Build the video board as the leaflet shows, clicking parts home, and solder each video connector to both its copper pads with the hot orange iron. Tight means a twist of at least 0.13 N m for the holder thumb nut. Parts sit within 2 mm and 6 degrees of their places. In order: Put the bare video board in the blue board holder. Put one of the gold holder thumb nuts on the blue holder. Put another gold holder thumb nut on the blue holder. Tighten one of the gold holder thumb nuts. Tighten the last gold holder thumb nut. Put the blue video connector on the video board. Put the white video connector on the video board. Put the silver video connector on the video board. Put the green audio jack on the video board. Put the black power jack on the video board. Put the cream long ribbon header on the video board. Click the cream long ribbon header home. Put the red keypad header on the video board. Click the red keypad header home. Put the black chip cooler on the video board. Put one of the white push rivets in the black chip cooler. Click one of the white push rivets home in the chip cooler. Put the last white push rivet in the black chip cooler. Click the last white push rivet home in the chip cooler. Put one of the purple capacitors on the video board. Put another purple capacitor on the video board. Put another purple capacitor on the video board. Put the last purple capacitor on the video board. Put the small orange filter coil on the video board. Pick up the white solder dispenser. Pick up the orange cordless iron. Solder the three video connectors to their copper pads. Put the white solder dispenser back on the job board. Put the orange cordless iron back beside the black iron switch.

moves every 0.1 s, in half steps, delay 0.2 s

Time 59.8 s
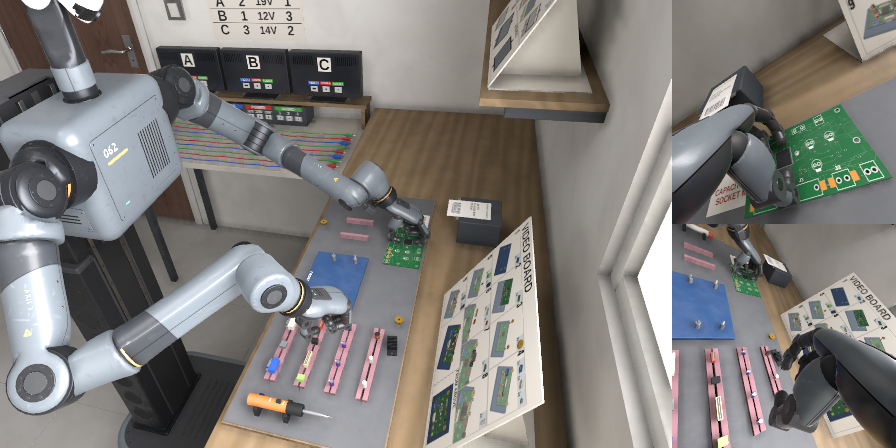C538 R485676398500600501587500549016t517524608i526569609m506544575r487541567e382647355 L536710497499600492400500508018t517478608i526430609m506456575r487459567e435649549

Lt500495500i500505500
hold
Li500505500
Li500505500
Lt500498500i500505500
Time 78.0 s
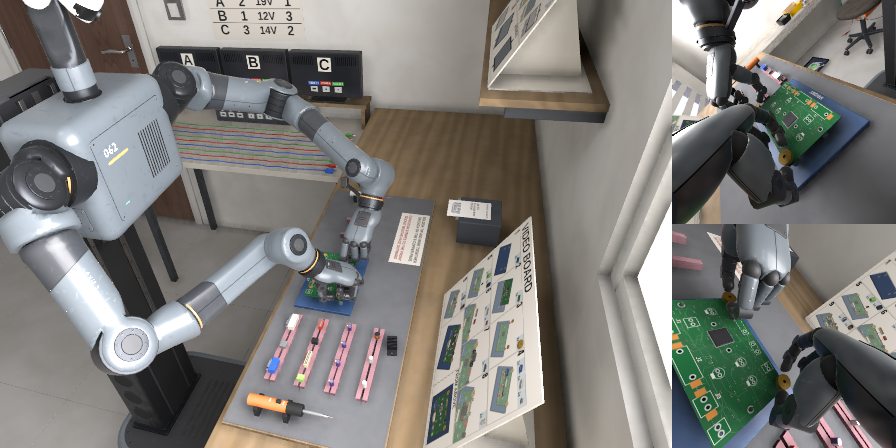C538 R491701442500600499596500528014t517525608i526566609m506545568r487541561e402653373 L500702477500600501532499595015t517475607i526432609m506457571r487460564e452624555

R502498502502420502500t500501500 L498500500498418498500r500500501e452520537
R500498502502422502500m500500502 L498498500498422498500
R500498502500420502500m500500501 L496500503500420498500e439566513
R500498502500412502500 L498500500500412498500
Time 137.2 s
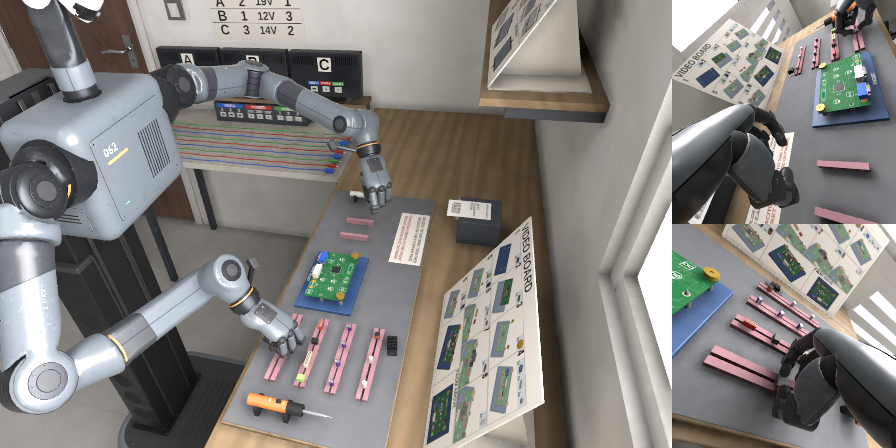C538 R458707413500600500589500455003t517531607i525557609m506544575r487540567e376649356 L513684507499600499467500594017t517477608i526431609m506456575r487460566e433617574

R500498500i500495497m500500497r500500497
R500486500t501508498i499493497m500500497r500500497
R501472504m500500497r500500497
R508454523m500500497r500500497
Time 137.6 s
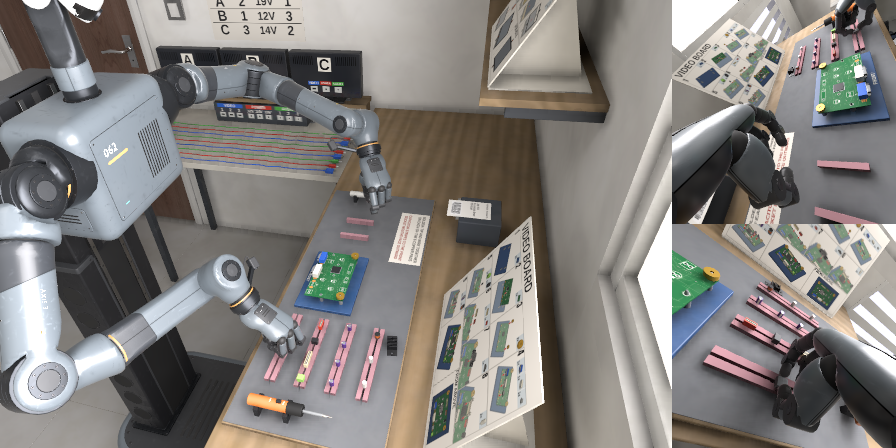C538 R458707413500600500589500455002t517532606i525557608m506544572r487540564e376649356 L513684507499600499467500594017t517477608i526431609m506456575r487460566e433617574

R516444546m500500497r500500497e544512520
R526460575e565524543
R535486595m500500497r500501498e573534568
R539498607e574534584 L500500502
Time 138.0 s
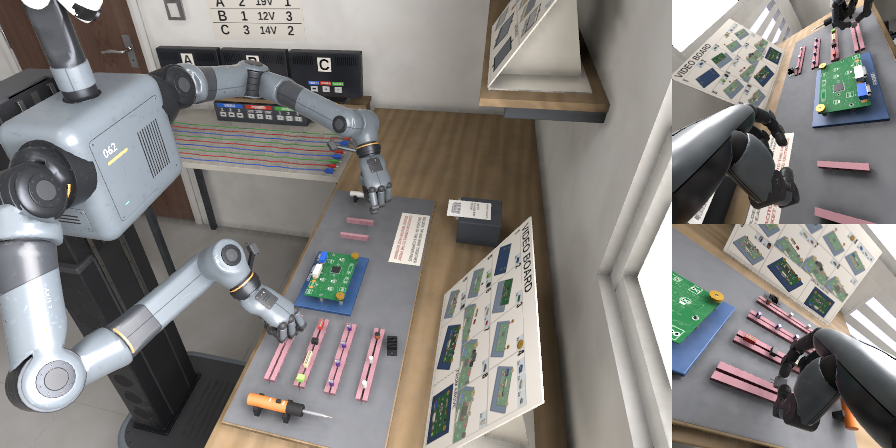C538 R460698417501600500589500455001t517532608i525557609m506544568r487540560e380650357 L512684507499600499467500594017t517477608i526431609m506456575r487460566e433617574

R537500607e570526587
R534500600m500501498r500501499e562518584
R530504590e551510578
R521512563e532506555
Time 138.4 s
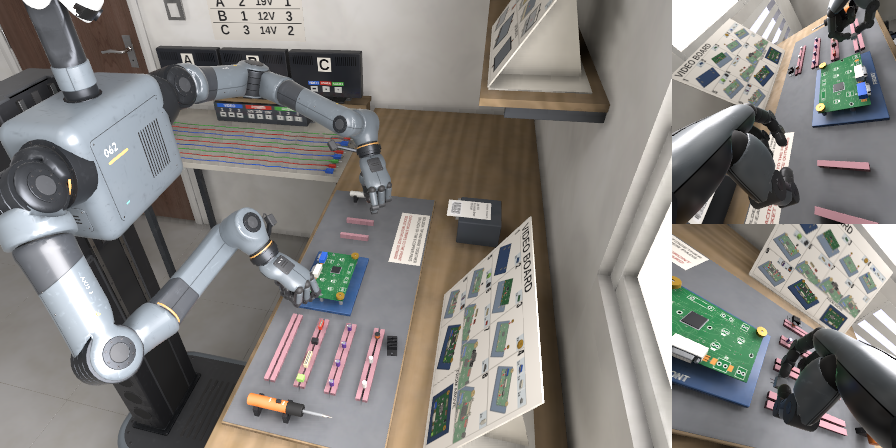C538 R468696439500600500589500455001t517532608i525557609m506544565r487541558e396656374 L513684507499600499467500594017t517477608i526431609m506456575r487460566e433617575

R513518536e516504532 L500500498
R504512513
R500504502
hold
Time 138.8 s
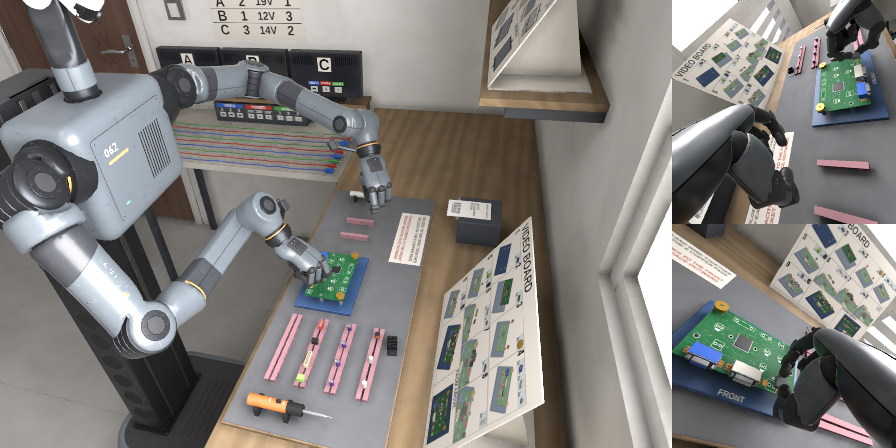C538 R473698453500600499589500455002t517532608i525557609m506545564r487542557e404658387 L513684507499600499467500594017t517477608i526431609m506456575r487460566e433617575

R500500500
R500500500502500502500
R500500500503502506500
R500502498506504511500
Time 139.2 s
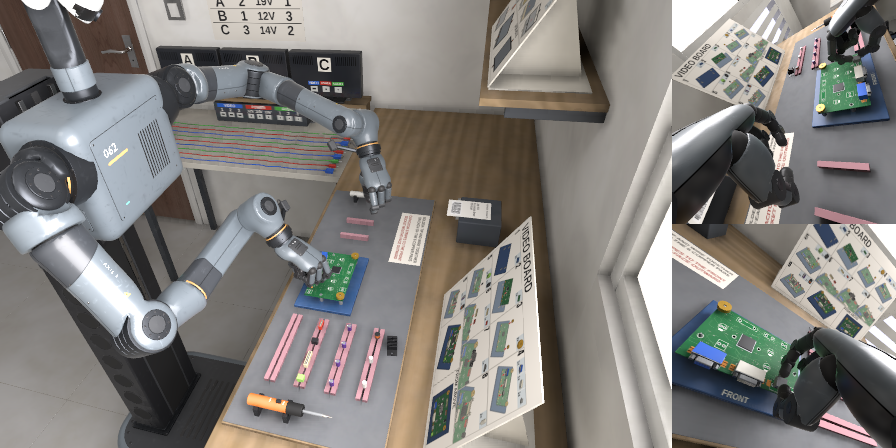C538 R473699454500600500589500455002t517532608i525557609m506545564r487542557e404658387 L513684507499600499467500594017t517477608i526431609m506456575r487460566e433617574

R502502498509504517500
R502502498509504519500
R502502498509504515500
R502504498508502511500
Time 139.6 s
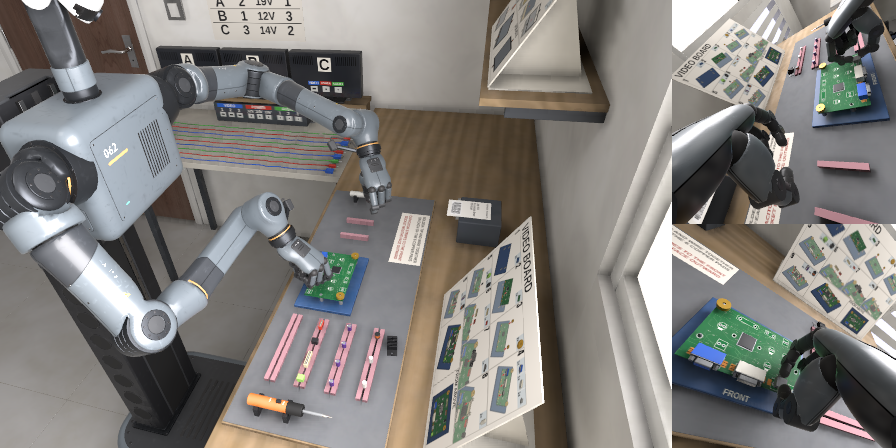C538 R473699454494600503588507453002t517532608i525557609m506545564r487542557e404659388 L513684507499600499467500594017t517477608i526431609m506456575r487460566e433617574

R500504500
R500506500500500502500
R500508500
R500510500
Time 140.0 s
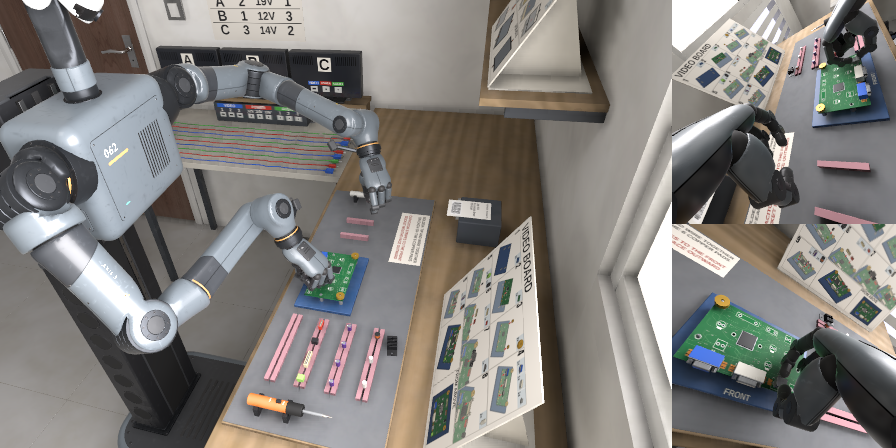C538 R473700454484598510586519452002t517532608i525557609m506545564r487542557e404659389 L513684507499600499467500594017t517477608i526431609m506456575r487460566e433617574

hold
hold
hold
Rt501504498i500497498
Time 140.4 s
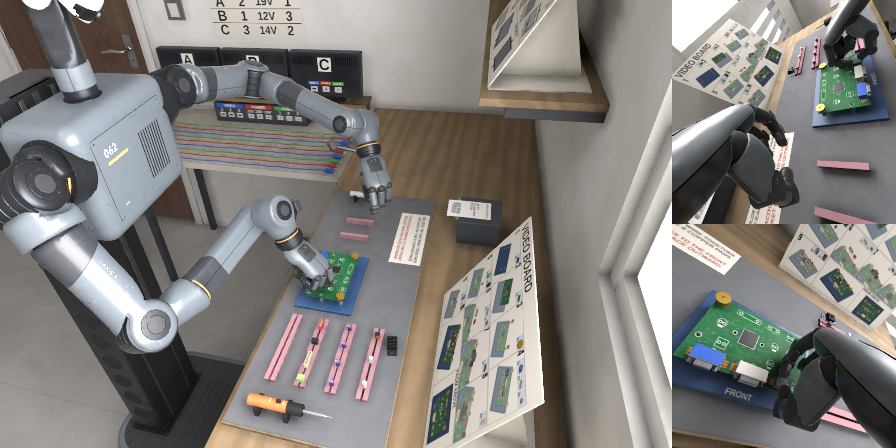C538 R473701454484598509586519452002t517532608i525556609m506545563r487542557e404659389 L513684507499600499467500594017t517477608i526431609m506456575r487460566e433617574

Rt501500500i500499500
Rt500499500i500501500
Rt500498500i500502500
Rt500497500i500503500
Rt500496500i500504500
R500500500t500495500i500507500m500499504r500499503
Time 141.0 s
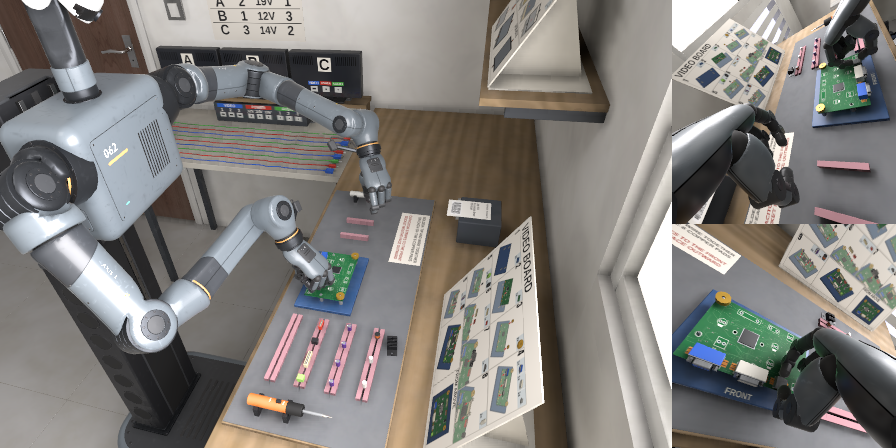C538 R473702454484598509586519452003t517531608i525557609m506545564r487542557e404659389 L513684507499600499467500594017t517477608i526431609m506456575r487460566e433617574

Rt500498500m500500506r500499505
Rm500500506r500499505
Rm500500506r500499506
R500492498i500501501m500500505
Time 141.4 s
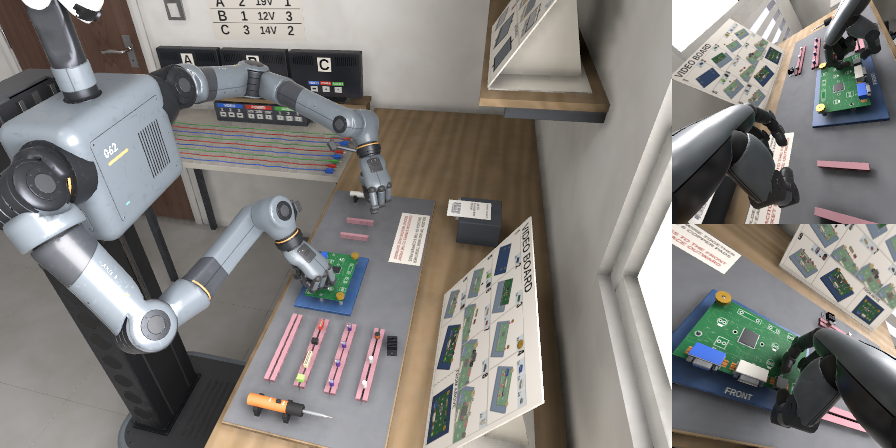C538 R473702454484598509586519452011t517527608i525564608m506544567r487541560e404659389 L513684507499600499467500594017t517477608i526431609m506456575r487460566e433617574

R499478496m500500504r500500503
R498472476
R495474440497500496500t501500500r500500501e485490450
R494484412497498492500
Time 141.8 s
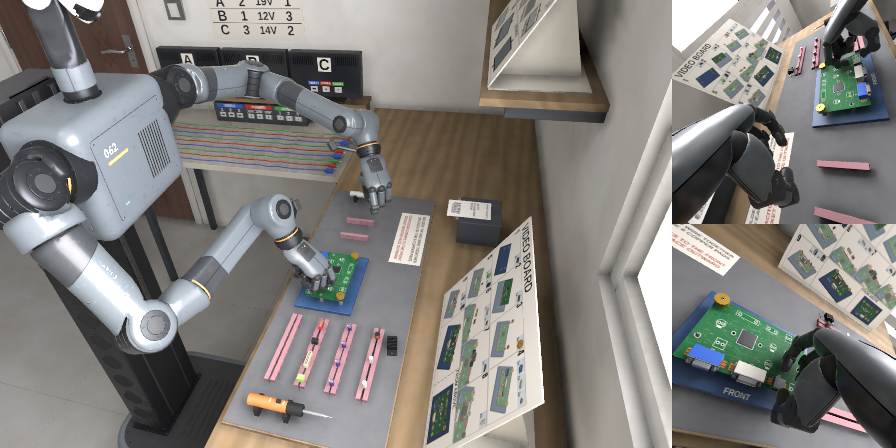C538 R473700454484598509586519452011t517527608i526565609m506544574r487540566e404659389 L513684507499600499467500594017t517477608i526431609m506456575r487460566e433617574

R492492398497498492500
R491498394495498493500
R491500396495498493500e450476426
R492500398495498493500e448470428
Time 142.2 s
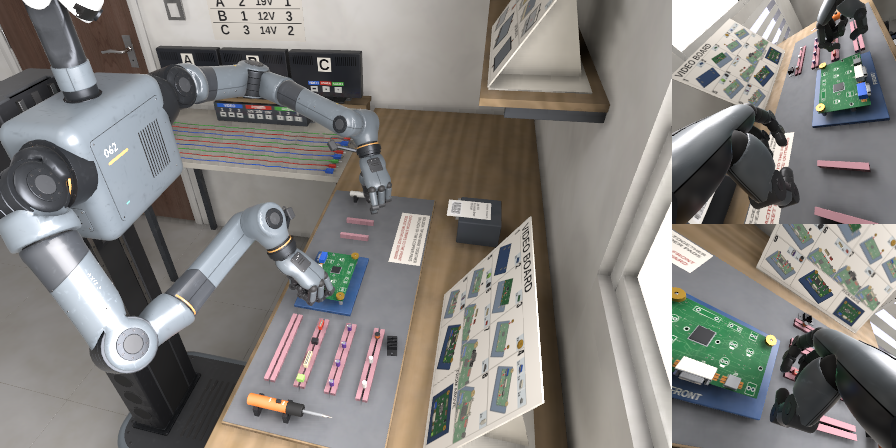C538 R472696437488599508587514453011t518527608i526565609m506544575r487540567e397657376 L513684507499600499467500594017t517477608i526431609m506456575r487460566e433617574

R492500398495498493500e444468435
R493500396494498491500e442464439 L500500502
R493500396496498491500 L500500500
R492506408497498492500
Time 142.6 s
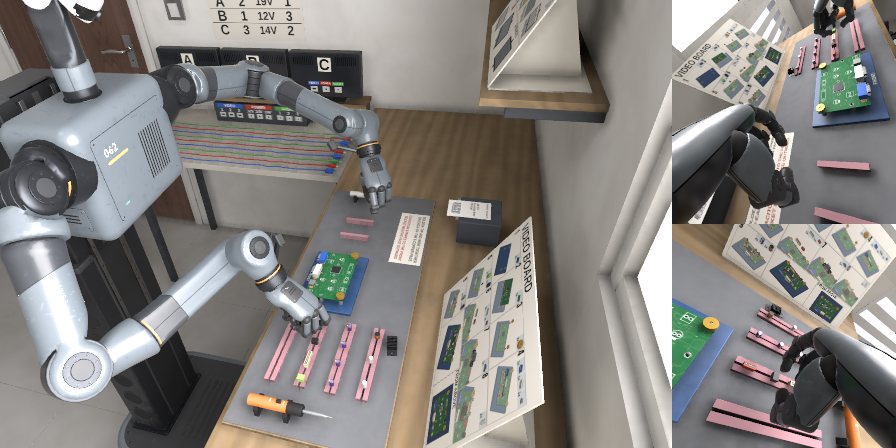C538 R471696417493600504588508454011t518527608i526565609m506544575r487540567e386651360 L513684507499600499467500594017t517477608i526431609m506456575r487460566e433617574

R492516424497500494500
R497526450497500496500
R499532474
R500526490
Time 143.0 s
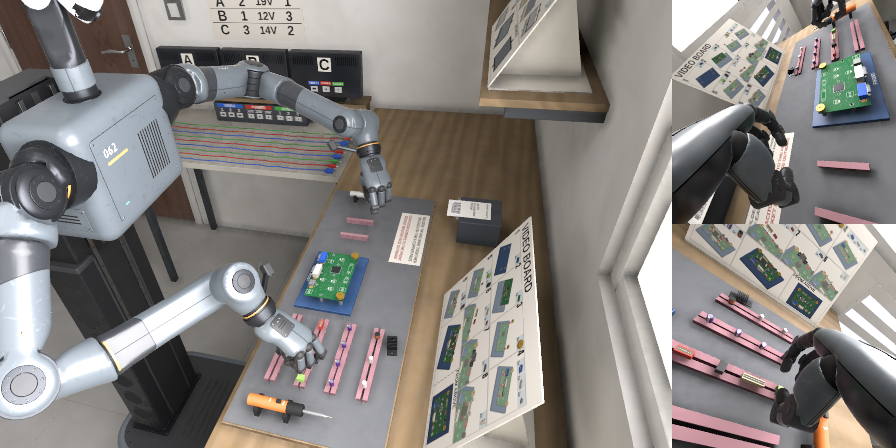C538 R469697394500600501589501455011t518527608i526565609m506544575r487540567e374644351 L513684507499600499467500594017t517477608i526431609m506456575r487460566e433617574

R500514498
hold
R498500500
hold
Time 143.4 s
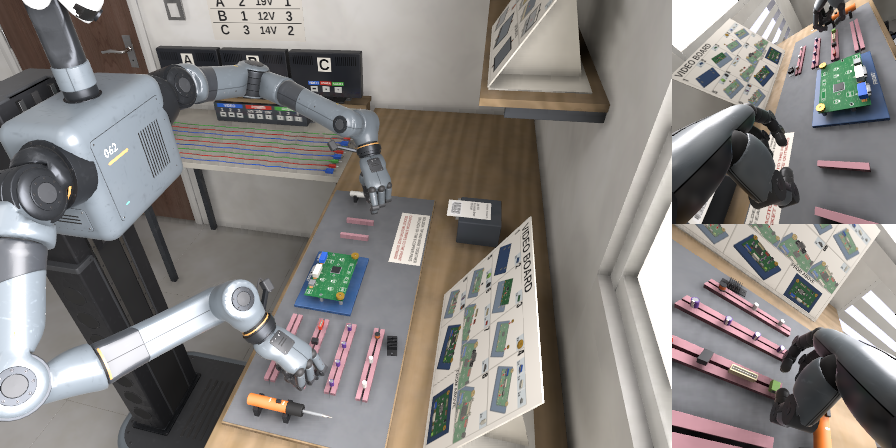C538 R469702391500600500589500455011t518527608i526565609m506544575r487540567e372644350 L513684507499600499467500594017t517477608i526431609m506456575r487460566e433617574

hold
R500506500
R498514500
R498518500
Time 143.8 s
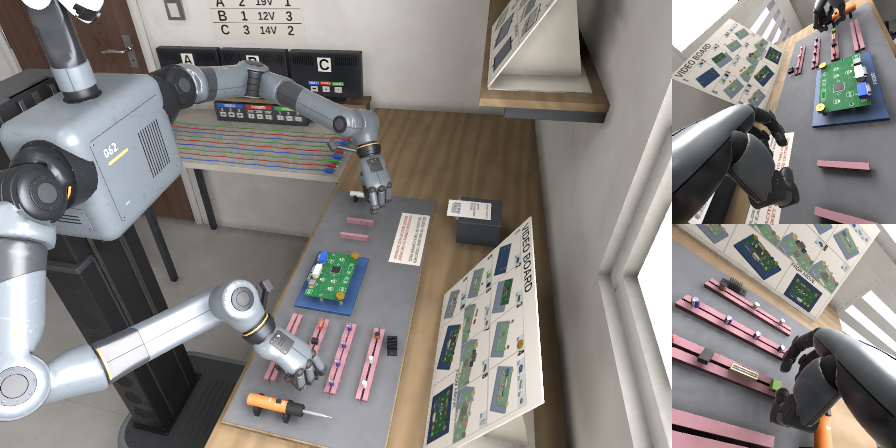C538 R469703391500600500589500455011t518527608i526565609m506544575r487540567e372644350 L513684507499600499467500594017t517477608i526431609m506456575r487460566e433617574

R500516500
hold
hold
R500500500
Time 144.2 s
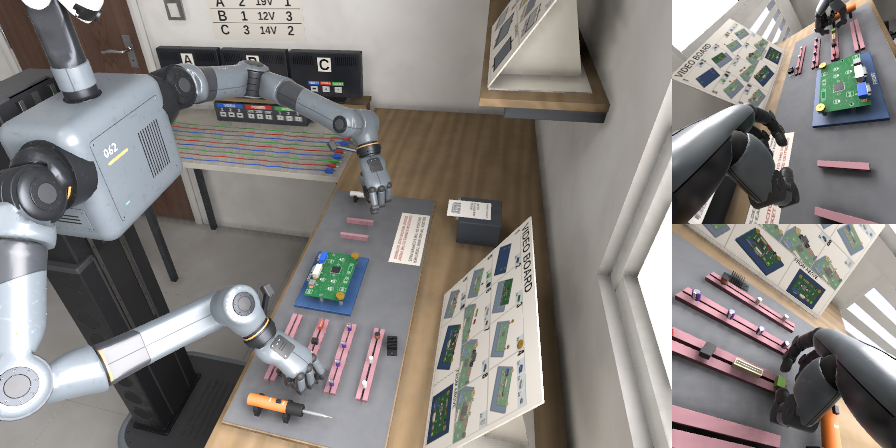C538 R469706391500600500589500455011t518527608i526565609m506544575r487540567e372645351 L513684507499600499467500594017t517477608i526431609m506456575r487460566e433617574

Rt500505500i500494500
hold
Ri500494500
Ri500494500
Ri500494500
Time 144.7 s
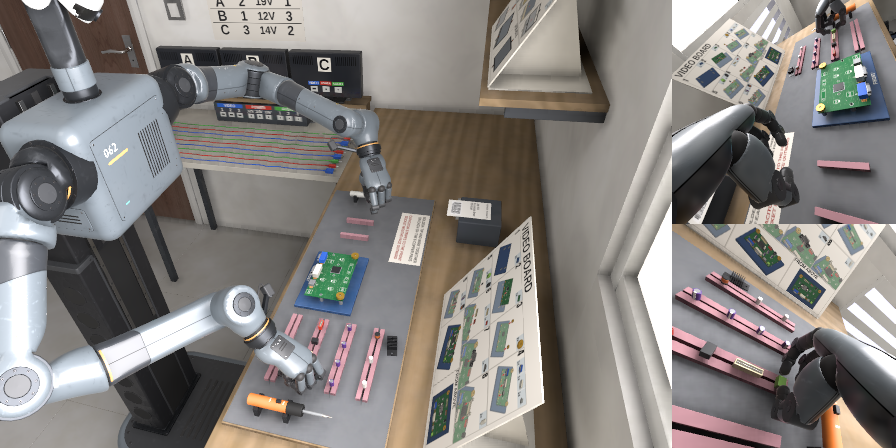C538 R469706391500600500589500455005t518531608i525560609m506544575r487540567e372645351 L513684507499600499467500594017t517477608i526431609m506456575r487460566e433617574

Rt500497500i500499499
Rt501504497i500495496m500499499r500500499
Rt501511494i499490492m500500497r500500497
Rt502516492i499486491
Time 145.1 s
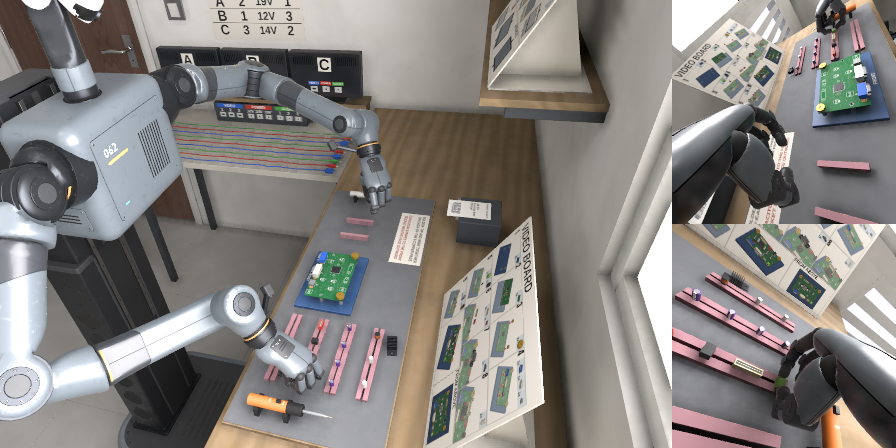C538 R469706391500600500589500455003t517531608i525556610m506544575r487540567e372645351 L513684507499600499467500594017t517477608i526431609m506456575r487460566e433617574

Rm500500497r500500497
R500494500t503517493i499484491m500500497r500500497
R500484500t502516493i499484490m500500497r500500497e505490493
R499468508m500500497r500500497e509488492
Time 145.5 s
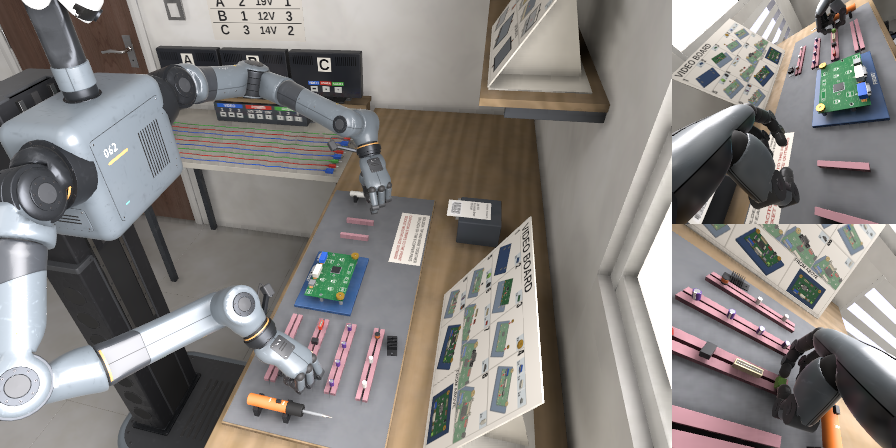C538 R469706391500600500589500455002t517532607i525556609m506544571r487540563e372645351 L513684507499600499467500594017t517477608i526431609m506456575r487460566e433617574

R500448520
R502450544t502516492m500500497r500501497
R505470574
R505488595m500500497r500501498
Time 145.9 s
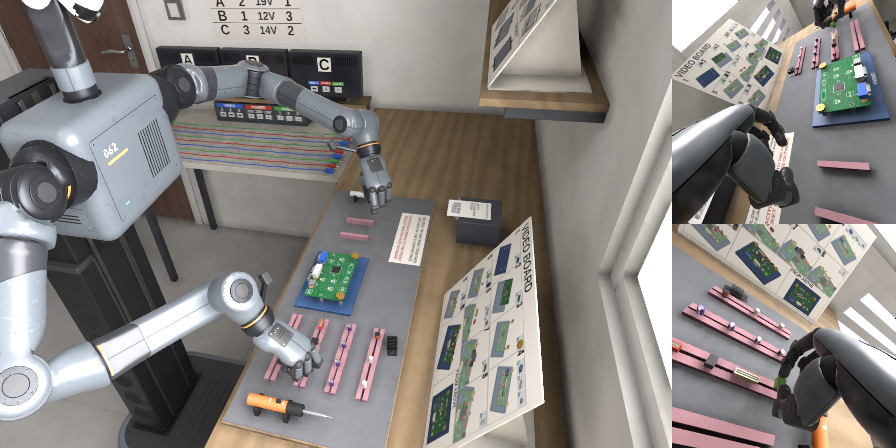C538 R469698394500600500589500455002t517532607i525556610m506544568r487540560e373643350 L513684507499600499467500594017t517477608i526431609m506456575r487460566e433617574

R506496601e552538550
R504500601e554534553
R504500599i499483488m500501499r500501499e551534560
R504500599e548532565
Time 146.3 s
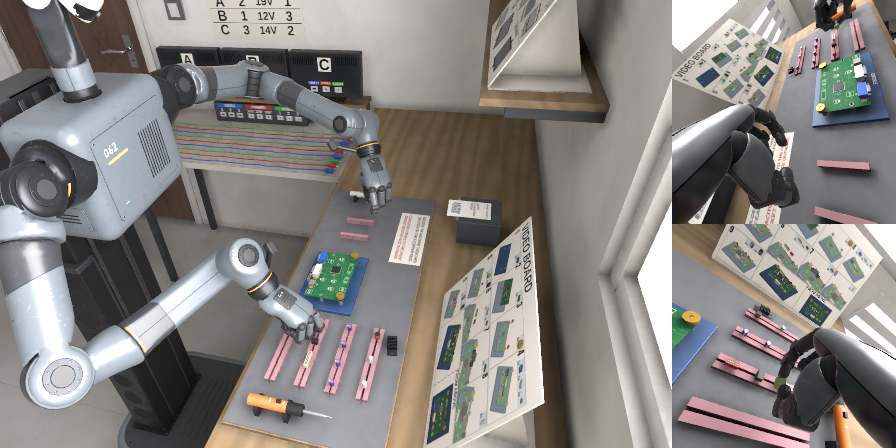C538 R470695414500600500589500455002t517532607i525556610m506544564r487542557e382650358 L513684507499600499467500594017t517477608i526431609m506456575r487460566e433617574

R504500601e549526566
R503502595e545520567
R503504585e538516562
R503508564e525510550
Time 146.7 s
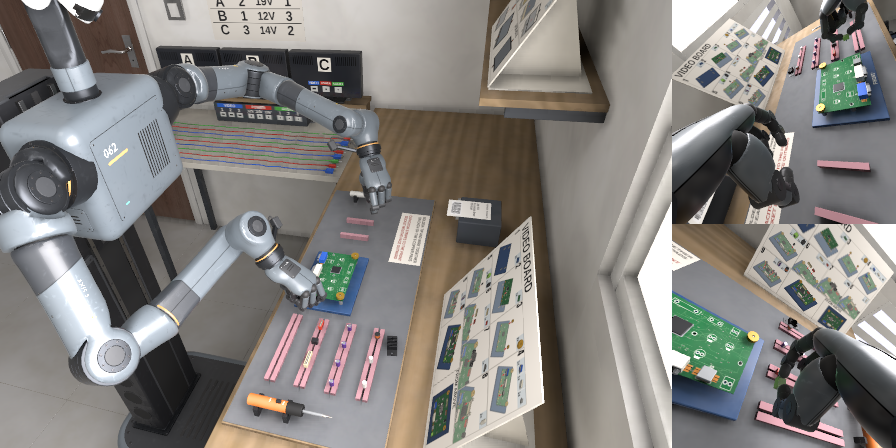C538 R471695436500600500589500455002t517532607i525556610m506545564r486542556e393657372 L513684507499600499467500594017t517477608i526431609m506456575r487460566e433617574

R501514540e514506530
R500516520
hold
hold
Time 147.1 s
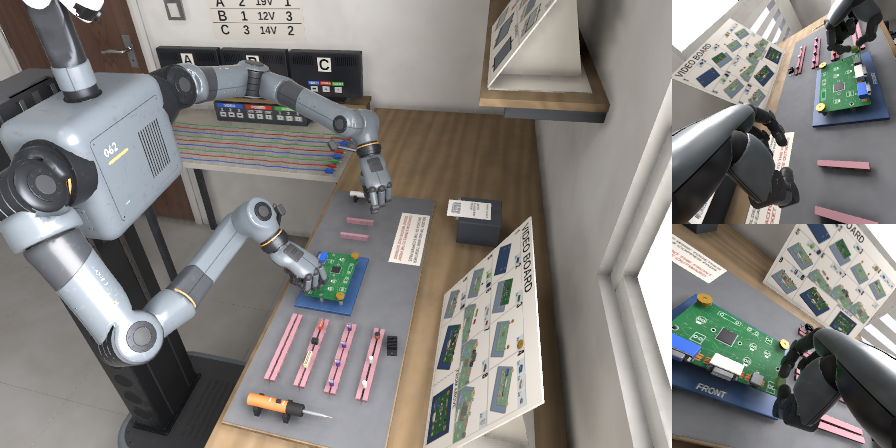C538 R471698448500600500589500455002t517532607i525556610m506545564r486543556e399659383 L513684507499600499467500594017t517477608i526431609m506456575r487460566e433617574

hold
R502502500499500504500
R502506500496502509500
R502506500495502507500
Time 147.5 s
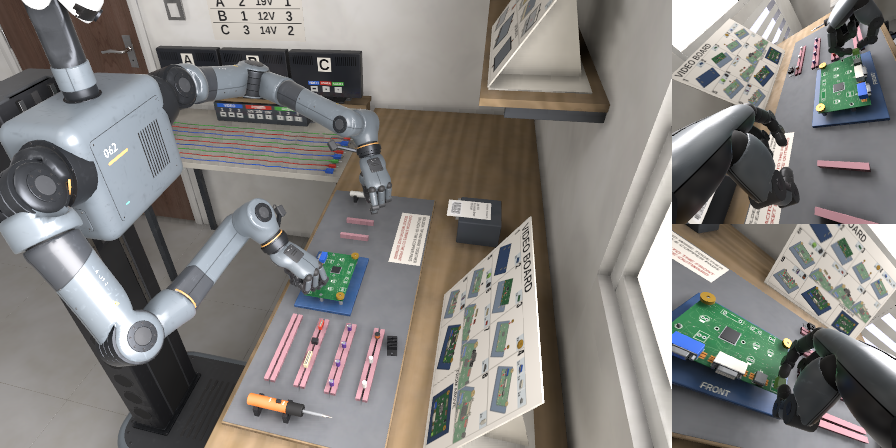C538 R471699448500600500589500455002t517532607i525556610m506545564r486543556e399660383 L513684507499600499467500594017t517477608i526431609m506456575r487460566e433617574

R502506500496500503500
R500506500
R498506500
R498506500
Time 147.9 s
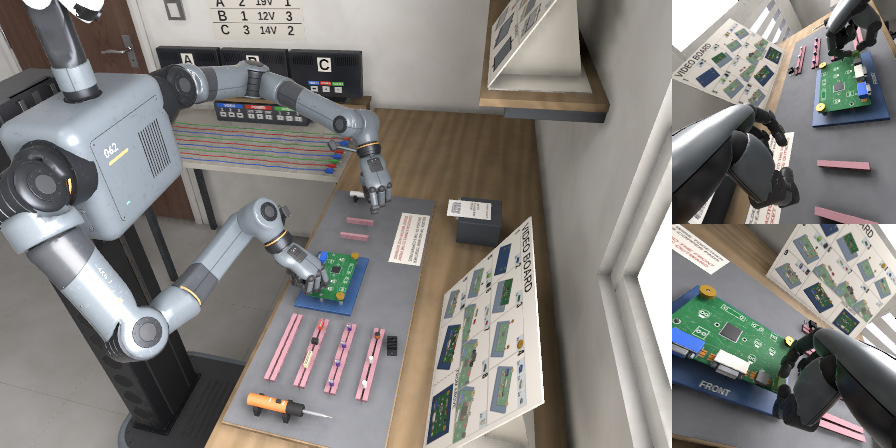C538 R471700448496600497589503454002t517532607i525556610m506545564r486543556e400660385 L513684507499600499467500594017t517477608i526431609m506456575r487460566e433617574

R500508500
hold
L500500500
hold
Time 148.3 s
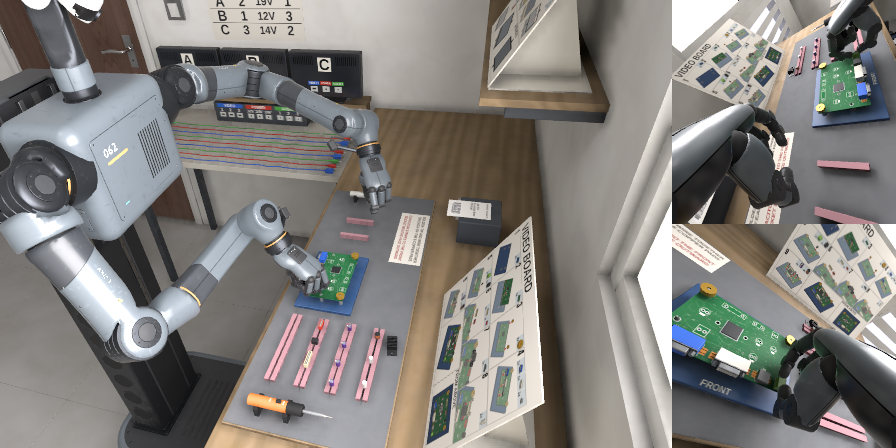C538 R471701448496600497589502454002t517532607i525556610m506545564r486543556e400660385 L513684507499600499467500594017t517477608i526431609m506456575r487460566e433617574

hold
R500512500
R500518500
R500522500
R500526500
R498526500 L502502502
R498524500
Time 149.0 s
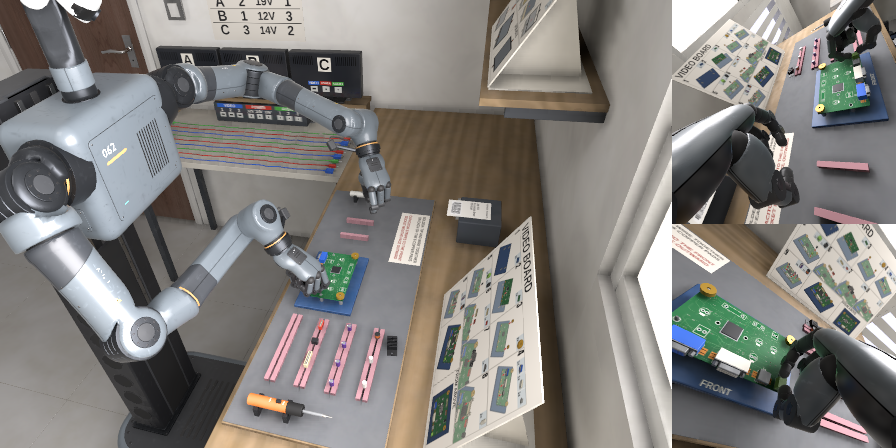C538 R471701448497600497589502454003t516532607i525556609m506545564r486543556e400660386 L512684507499600499467500594017t517477608i526431609m506456575r487460566e433617574

R498516500
R498508500
R498500500
R498494500
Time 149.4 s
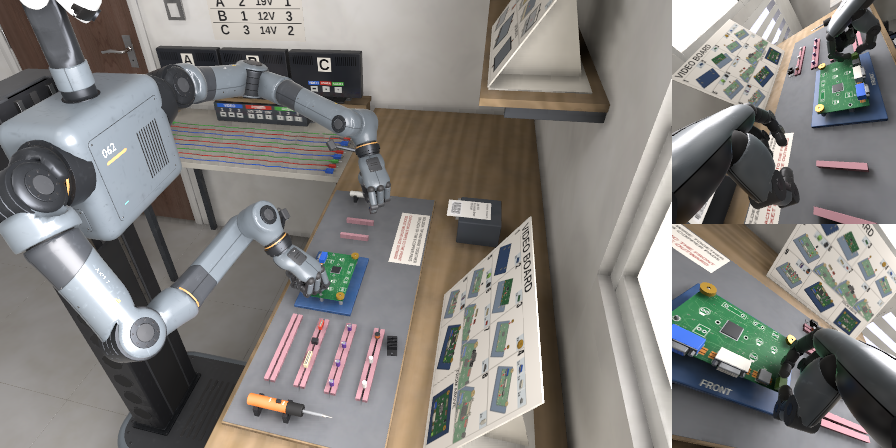C538 R471701448497600498589502454003t516531606i525556609m506545564r486543556e400660386 L512684507499600499467500594017t517477608i526431609m506456575r487460566e433617575

hold
L500498498
R500496500
hold
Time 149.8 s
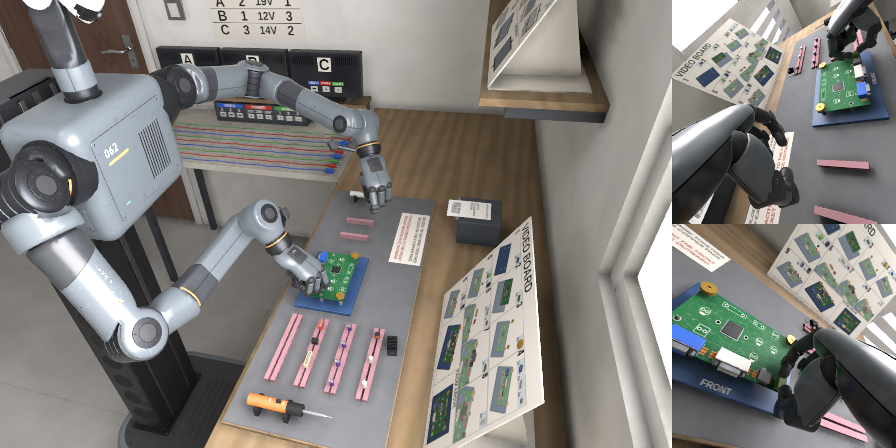C538 R471701448495600497589503454002t516532607i525556610m506545564r486543556e400660386 L513684507499600499467500594017t517477608i526431609m506456575r487460566e433617575

Rt502512494i499487491
Rt501504498i500495497
Rt500499500i500501500
Rt500498500i500502500
Rt500498500i500503500
Rt500496500i500506500m500500502r500499502
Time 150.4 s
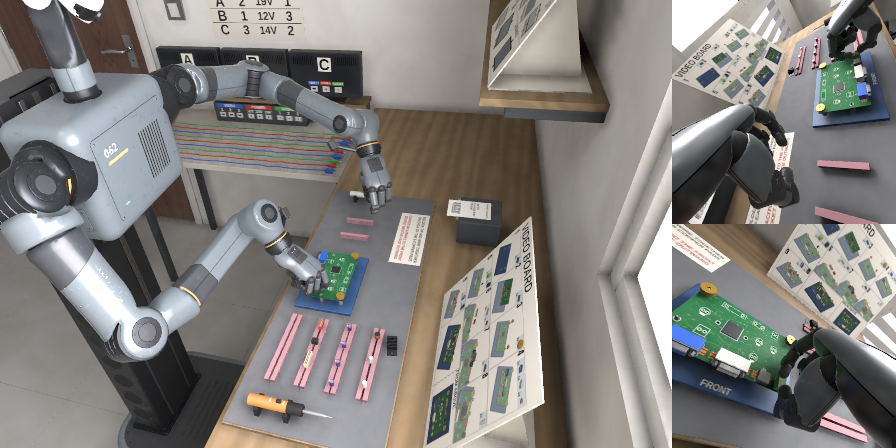C538 R471701448496600497589503454002t516532607i525556610m506545564r486543556e400660386 L513684507499600499467500594017t517477608i526431609m506456575r487460566e433617575

Rt501494500i501508499m500499505r500499505
Rt501497500m500498507r500499505
Rm500499507r500499506
Rt500501500i500501500m500500506r500499505
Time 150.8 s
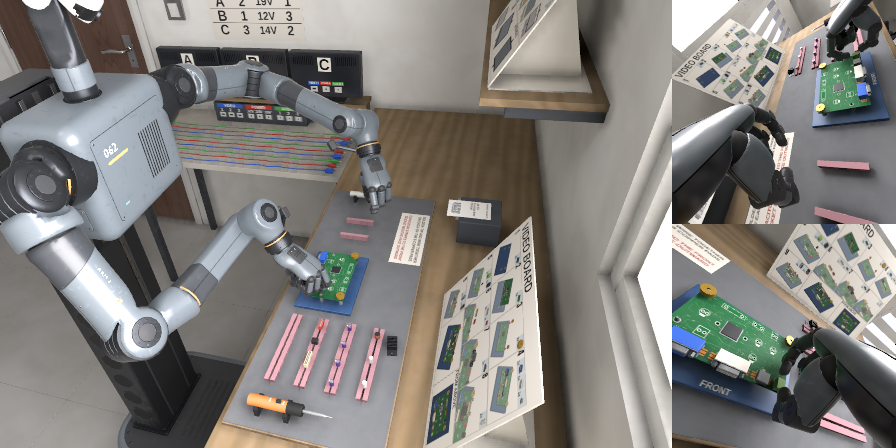C538 R471700448496600497589502454009t516528607i525562610m506545566r487542559e400660386 L513684507499600499467500594017t517477608i526431609m506456575r487460566e433617575

R500498498r500499504
R499484494
R501474484m500500501r500500501
R507478448502500500500r500500501e490488457
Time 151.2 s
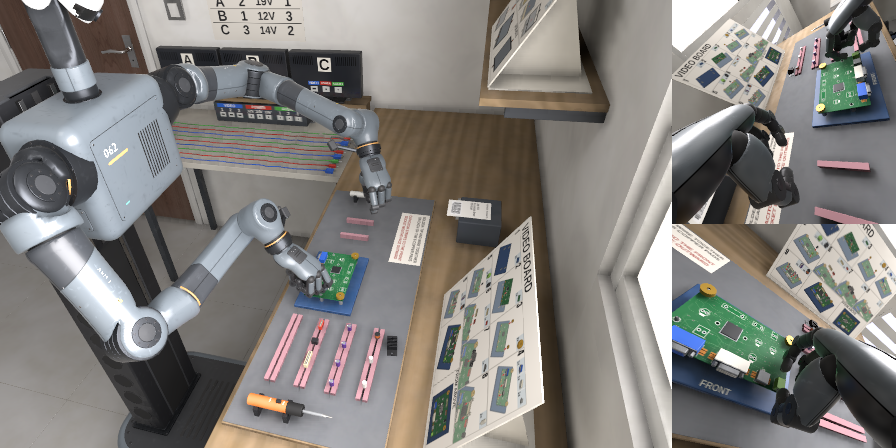C538 R471700448496600497589503454011t517527607i526566609m506544574r487540565e400660386 L513684507499600499467500594017t517477608i526431609m506456575r487460566e433617575

R510486411504500497500e473482430
R511494390503500495500e457478420
R510500388503500495500e452476425
R509510401501498496500e456476437
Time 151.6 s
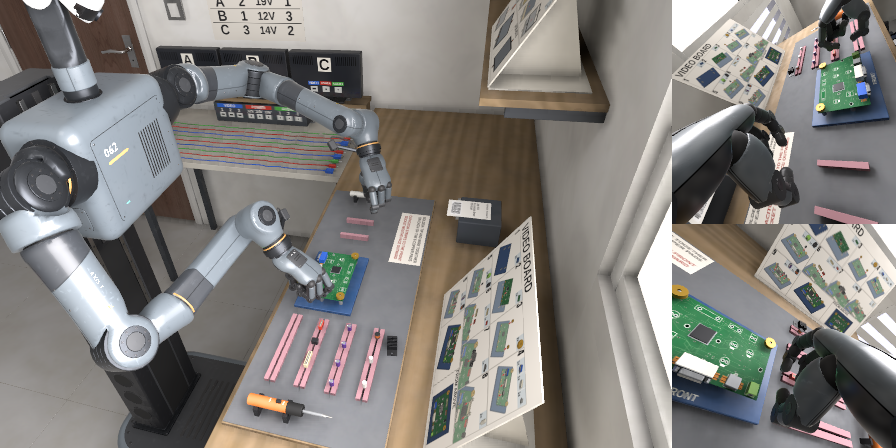C538 R472696440496600498589502454011t517527607i526566609m506544575r487540566e397658377 L513684507499600499467501594017t517477608i526431609m506456575r487460566e433617575

R509520423501498496500e463480454
R506528452
R502534479 L500500502
R501522494
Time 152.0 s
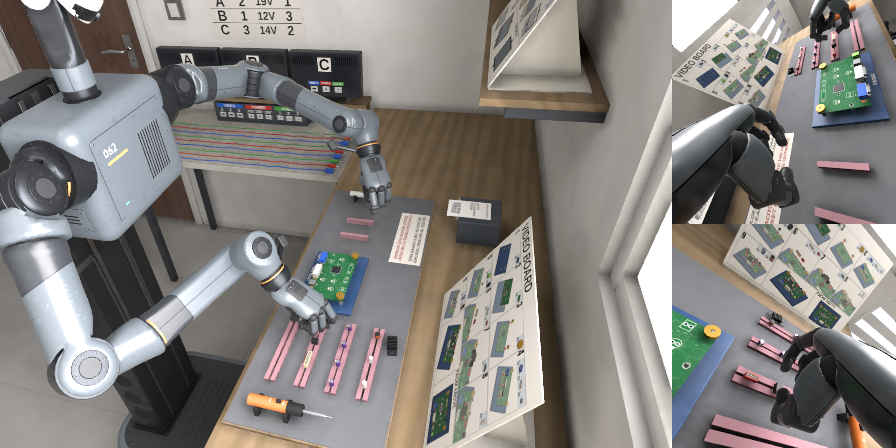C538 R475697418499600500589501455011t517527607i526566609m506544575r487540567e388653363 L512684507499600499467500594017t517477608i526431609m506456575r487460566e433617574

hold
hold
R500508500 L500500498
R500514500500498500500
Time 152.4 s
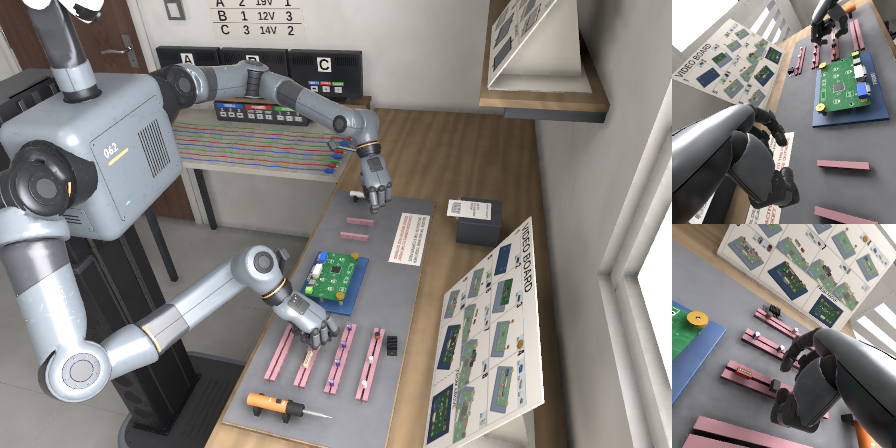C538 R476702414500600500589500455011t517527607i526566609m506544575r487540567e386653363 L513684507499600499467500594017t517477608i526431609m506456575r487460566e433617575

R500518500
R500516500
R500510500
hold
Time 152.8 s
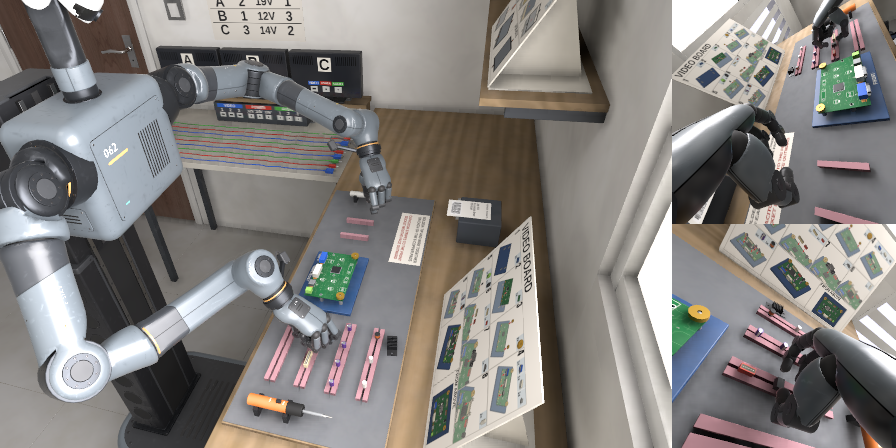C538 R476705414500600500590500456011t517527607i526566609m506544575r487540567e386653363 L513684507499600499467500594017t517477608i526431609m506456575r487460566e433617574

hold
Rt501502500i500497500
Rt500504500i499495500
Rt500504500i499495500
Ri500495500
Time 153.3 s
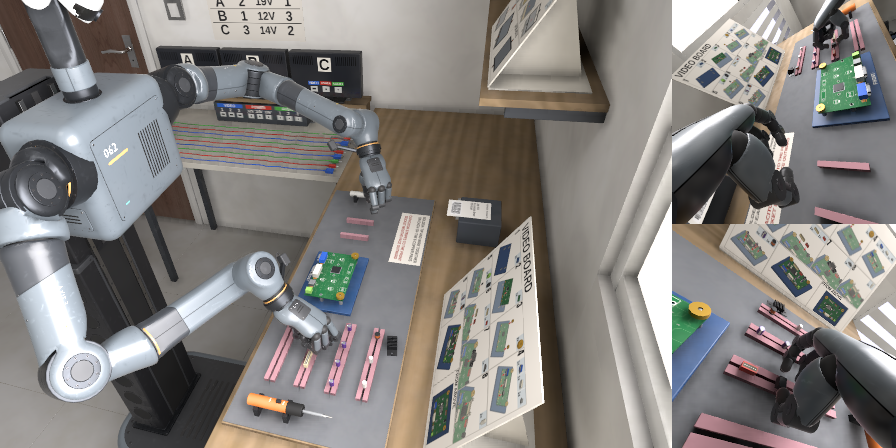C538 R476706414500600500590500456010t517528607i526565609m506544575r487540567e385654363 L513684507499600499467500594017t517477608i526431609m506456575r487460566e433617574

Rt500502500i499495500
Ri499495500
Rt500498500i500499499
Rt501504498i500495497m500500499r500500499
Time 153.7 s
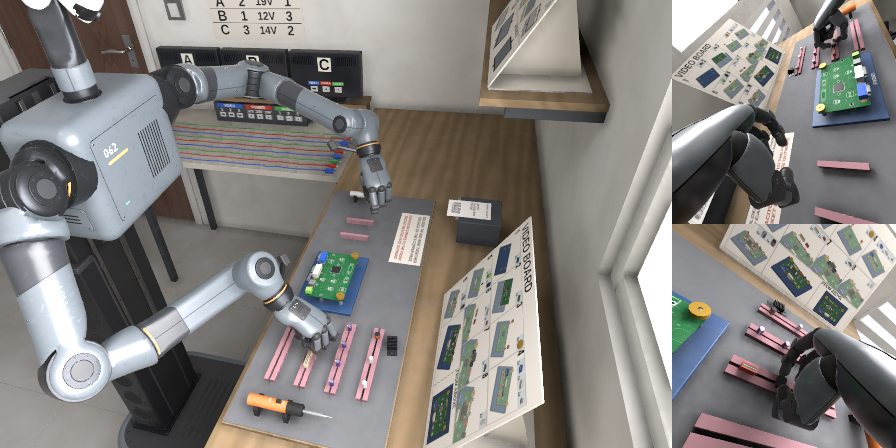C538 R476706414500600500590500456004t517531607i525559609m506544575r487540567e385654363 L513684507499600499467500594017t517477608i526431609m506456575r487460566e433617574

Rt502511495i499490493m500500497r500500497
Rt503516492i499486491
R500498500m500500497r500500497
R500488500t503517493i499484491m500500497r500500497
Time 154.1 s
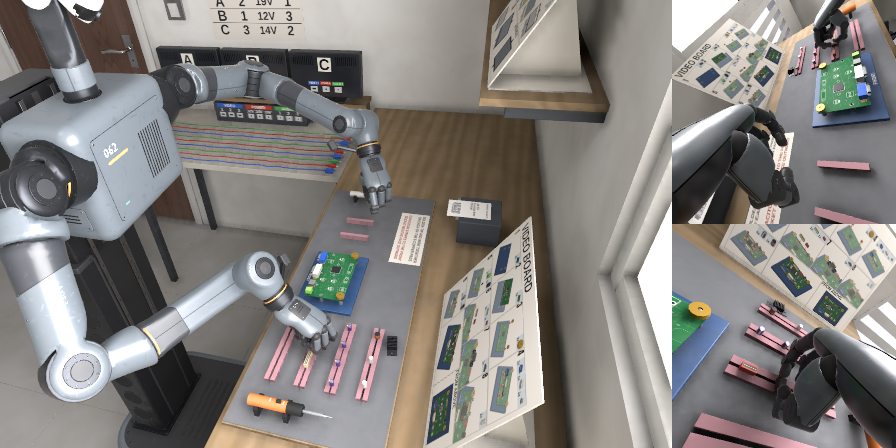C538 R476706414500600500590500456002t517532607i525557609m506544573r487540566e385654363 L513684507499600499467500594017t517477608i526431609m506456575r487460566e433617574

R500474502i499484490m500500497r500500497
R507456515m500500497r500500497
R514444532m500500497r500500497e535496512
R527456560e555504535
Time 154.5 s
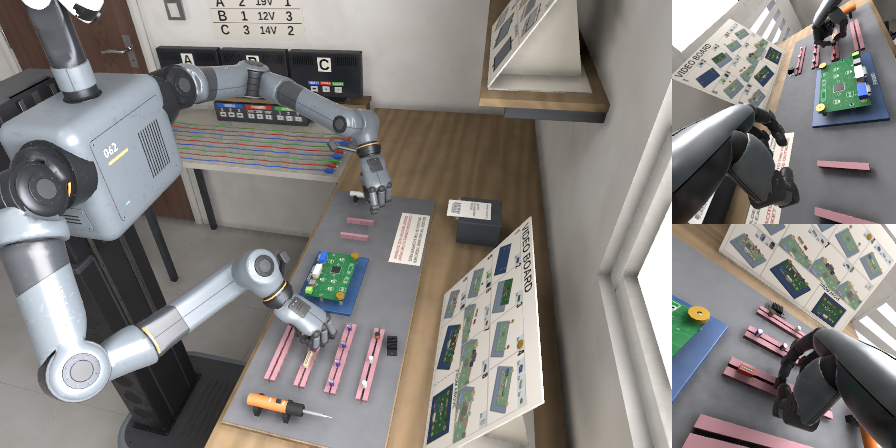C538 R476704414500600500590500456001t517533607i525557610m506544570r487540562e386653363 L513684507499600499467500594017t517477608i526431609m506456575r487460566e433617574

R539480582500502500500t502516492m500500497r500501498e567512559
R543496594e570512573 L500502502
R544500596 L500500502
R538502587m500501498r500501499
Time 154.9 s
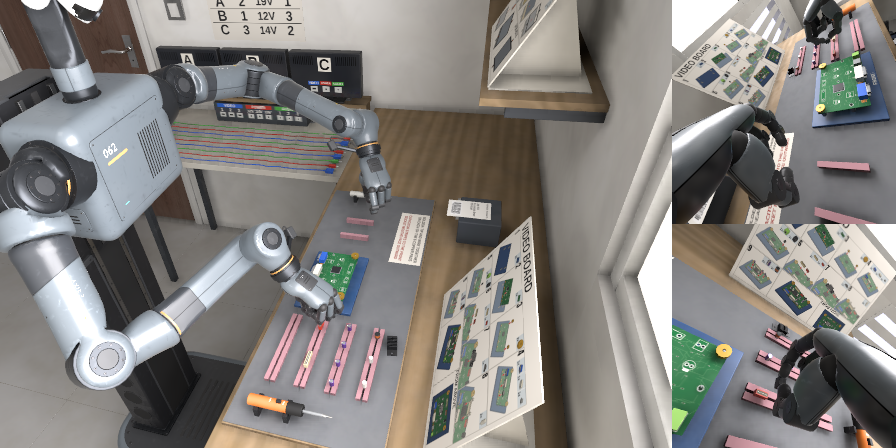C538 R481695426500600501589500455001t517533607i525557610m506544566r487540558e396654370 L512684507499600499467500594017t517477608i526431609m506456575r487460566e433617574

R532504576500500500500
R524510553
R514518530
R506512511 L500500498
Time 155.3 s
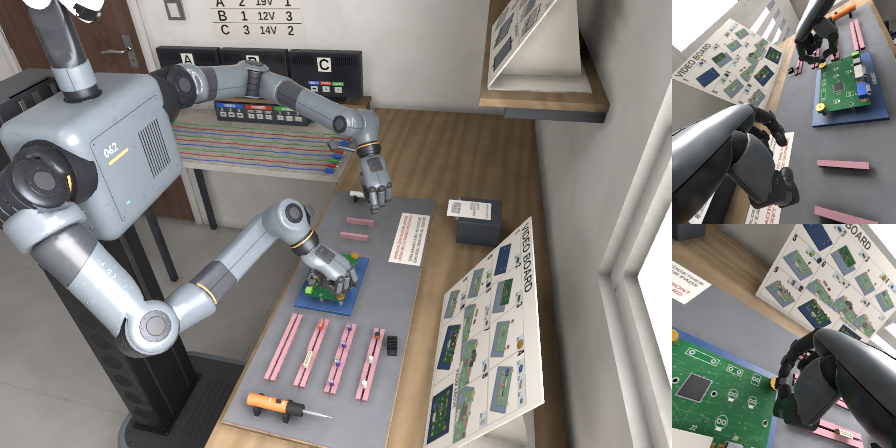C538 R489695443500600500589500455001t517533607i525557610m506544564r487542557e408655386 L513684507499600499467500594017t517477608i526431609m506456575r487460566e433617575

hold
R500500498
hold
R500500500500502498500
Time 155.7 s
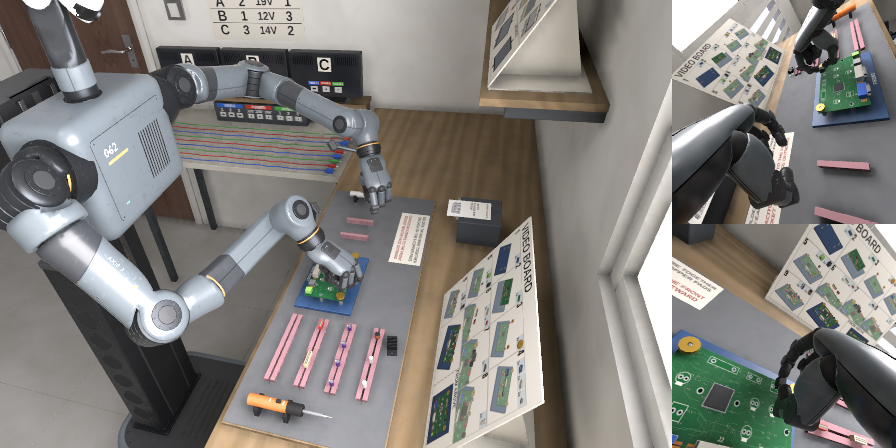C538 R491698449500600500589500455002t517533607i525557610m506545563r487542557e410655390 L513684507499600499467500594017t517477608i526431609m506456575r487460566e433617574

R500502500497504494500
R498506500495506493500
R498506500495504495500
R498506500497502496500
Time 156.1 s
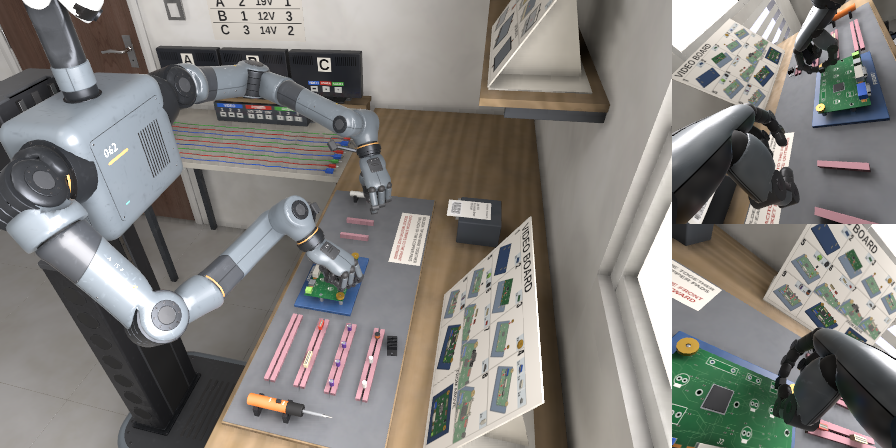C538 R491698449502600499589498454002t517533607i525557610m506545563r487542557e410655390 L513684507499600499467500594017t517477608i526431609m506456575r487460566e433617574

R500506500
R500506500
R500506500
R500508500e504498497
